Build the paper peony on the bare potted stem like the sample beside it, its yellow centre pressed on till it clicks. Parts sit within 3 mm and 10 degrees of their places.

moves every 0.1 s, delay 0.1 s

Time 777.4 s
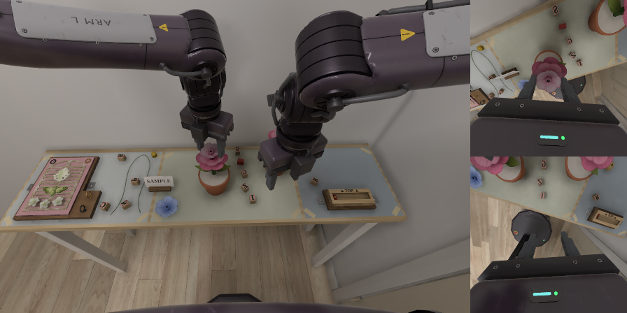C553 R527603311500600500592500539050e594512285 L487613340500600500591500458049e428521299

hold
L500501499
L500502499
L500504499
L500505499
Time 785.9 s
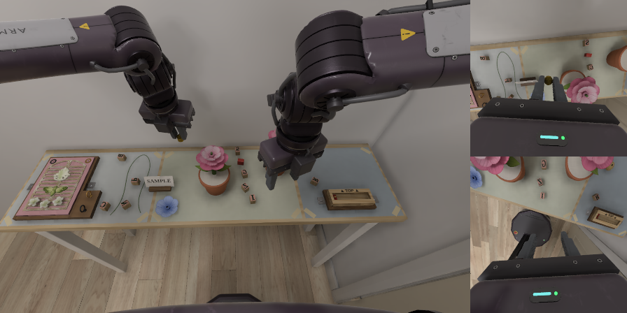C553 R528603311500600500592500539050e595512285 L467610351504598521598500482017e407526293

L538484477500503500500
L532493481500503500500
L523501486
L513508491
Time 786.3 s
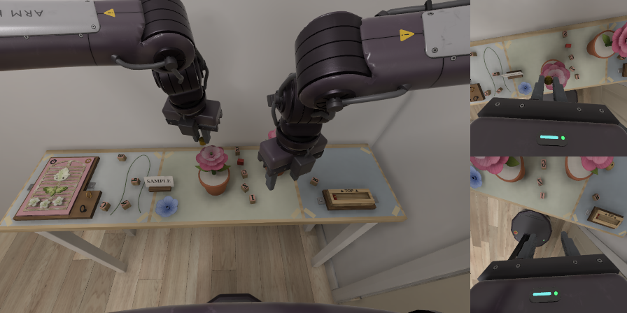C553 R527604311500600500592500539050e594512286 L485604341505598521597500476017e417521296

L505511496500501499500
L500509499
L499505499
hold
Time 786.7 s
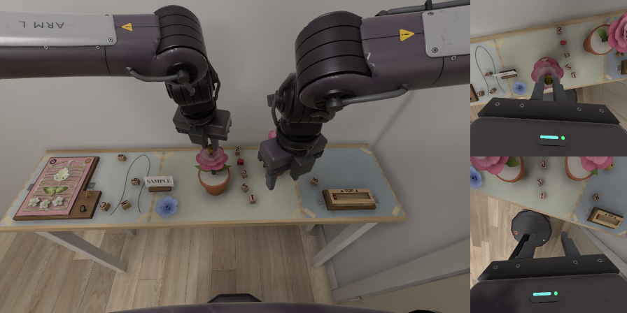C553 R527604311500600500592500539050e594512285 L487607339505598520597500476017e417523297

hold
hold
L499501501
L498503502
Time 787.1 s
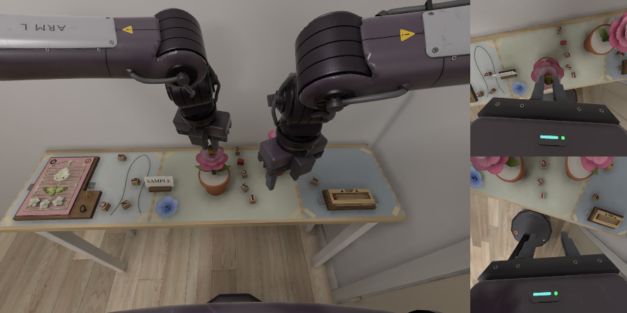C553 R527603311500600500592500539050e594512286 L487608340506598520597500476017e417523297

L498503501
L499502499
L500502499
L500502499
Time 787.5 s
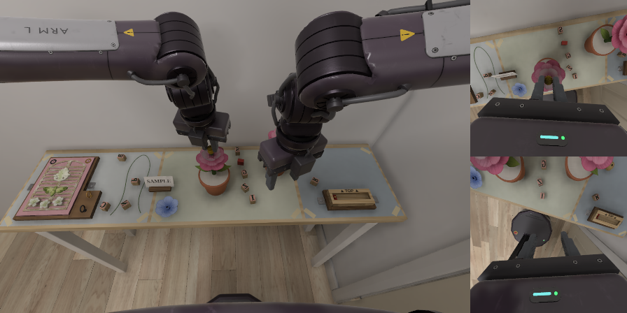C553 R528603311500600500592500539050e594512285 L487610340506598520597500476017e417524297

L500502499
L499502499
L499503499
L500503498
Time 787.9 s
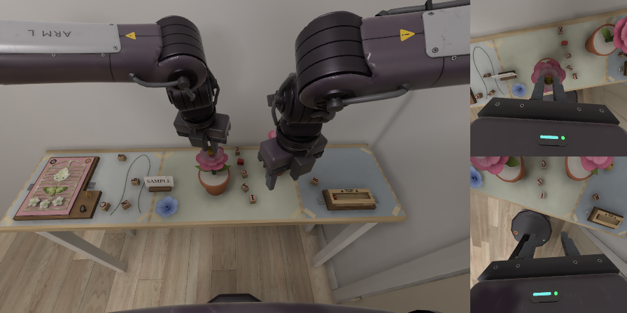C553 R527603311500600500592500539050e594512285 L487611340506598520597500476017e417525297

L500503498
L500503499
L500502499
L499503499
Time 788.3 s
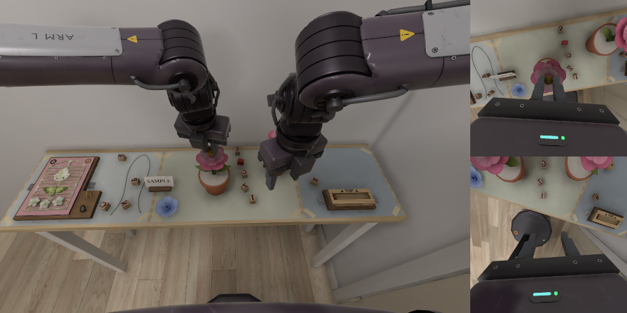C553 R527604311500600500592500539050e594513286 L487612340505598520597500476017e417525298

L499504499
L499504499
L499504499
hold
L499503499
L499501499e504499501
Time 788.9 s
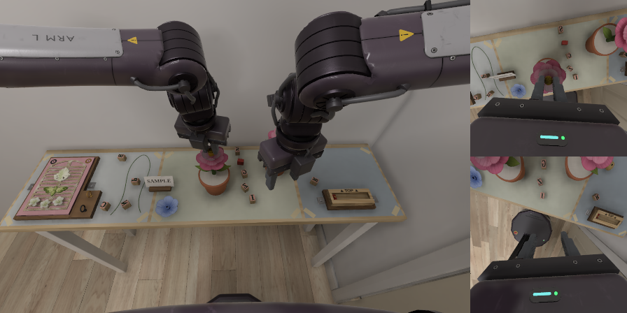C553 R527604311500600500592500539050e594513286 L487612341506598521597500475017e417526298

Le503497500
hold
hold
L499499499
hold
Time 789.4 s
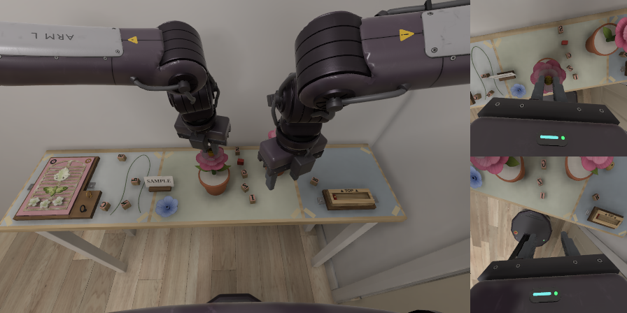C553 R527603311500600500592500539050e594513286 L487612340506598520597499476017e417525298

hold
hold
L500499499500500500517
hold
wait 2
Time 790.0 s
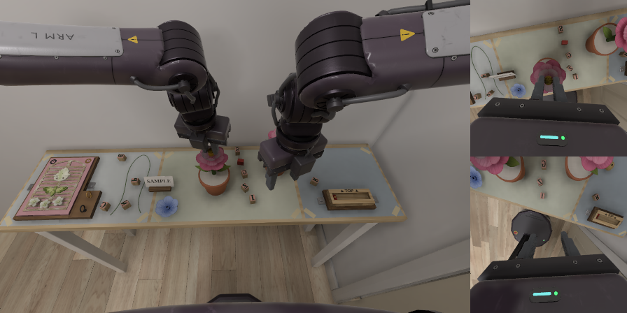C553 R527603311500600500592500539050e594512285 L487612340506598520597499476017e417525297

hold
hold
hold
L499496498
L499492498500500501516
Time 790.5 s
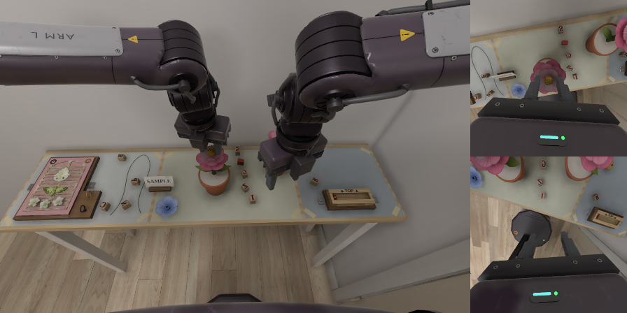C553 R527603311500600500592500539050e594512285 L487612340506598520597499476034e417524297

L497489495
L494487491499500500500
L486487481497500500500
L478489471495500501500e482491486
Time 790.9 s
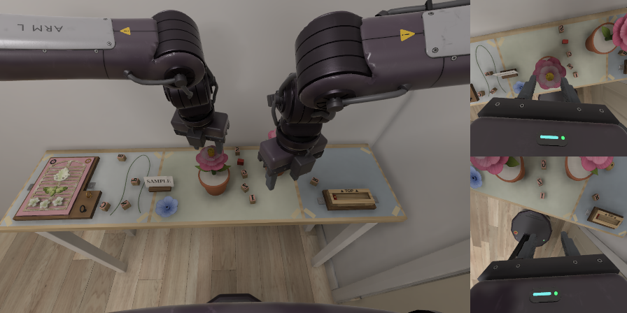C553 R527604311500600500592500539050e594512285 L485608338505598520597500476050e416523296

L472492463493500502500e481485481
L470493460492500502500e481482477
L471495460492500502500e480486477
L474497463492500502500e480495481
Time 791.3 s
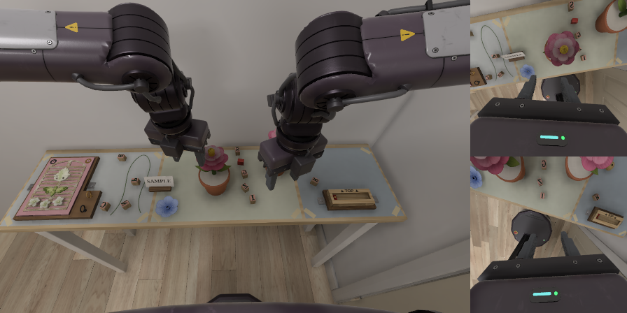C553 R528603311500600500592500539050e594512285 L474604324503599510597500476050e407517287

L478498469494500501500e484496482
L482499476496500501500e489493484
L488499483497500501500e494495489
L493500489
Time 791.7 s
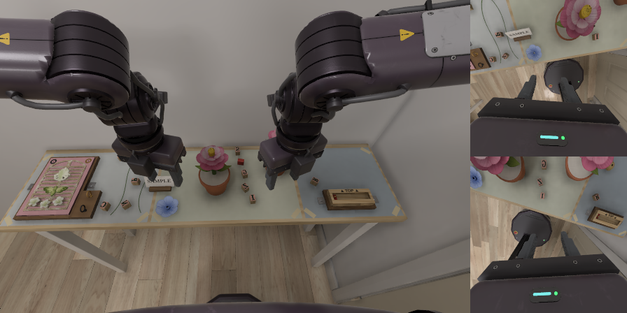C553 R528604311500600500592500539050e595513286 L464603311501600502597500476050e399514279

L497500494
hold
hold
hold
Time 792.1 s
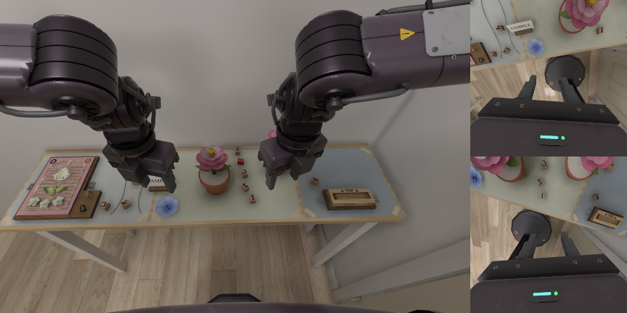C553 R528603311500600500592500539050e594512286 L462603309500600501597500476050e397514277

hold
L500500499
hold
hold
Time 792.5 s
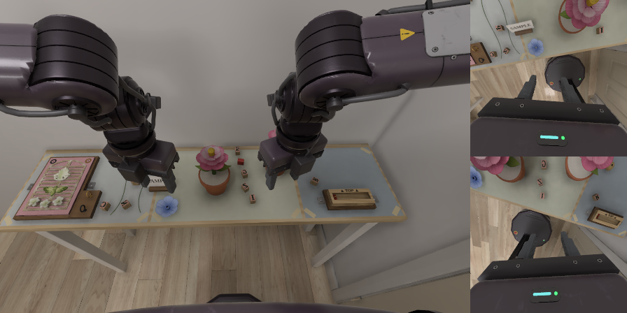C553 R528603311500600500592500539050e594512286 L462603309500600500597500476050e397514277

hold
hold
hold
hold
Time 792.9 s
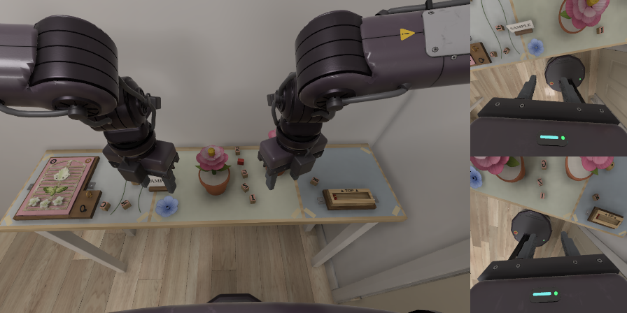C553 R528603311500600500592500539050e594512286 L462603309500600500597500476050e397514277

done
